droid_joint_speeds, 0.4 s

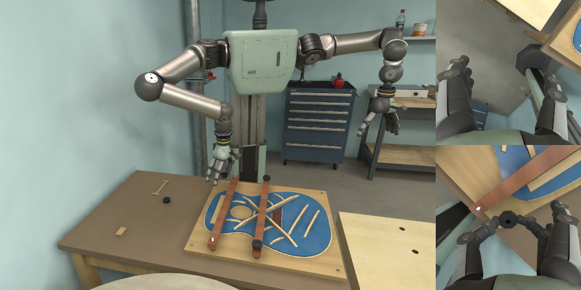R joints 74 48 -118 135 -67 -35 -135, 267 -211 96, 0 0 -100, 59 -80 0, 25, tips 0 -23 144, 23 78 145, 0 20 146, -23 79 145. L joints 133 81 -137 126 -84 3 -137, 371 414 276, -1 1 -100, 0 -100 -1, 126, tips 0 76 145, 23 -74 147, 0 -74 147, -23 -74 147. Torso joints 929. Base. Camera 1226 -391 670, -90 15 -41, 17 98 -3

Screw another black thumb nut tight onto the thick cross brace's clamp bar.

[-0.03, -0.42, -0.05, 0.03, -0.13, -0.08, -0.66, 0.92, 0.000, 0.000, 0.000, 0.000, 0.000, 0.000, 0.000, 0.000, 0.000, 0.000, 0.000, 0.000, 0.00, 0.00, 0.00, 0.00, 0.00, 0.00, 0.00, 0.00, 0.000, 0.000, 0.000, 0.000, 0.000, 0.000, 0.000, 0.000, 0.000, 0.000, 0.000, 0.000, 0.000, 0.000, 0.000, 0.000]
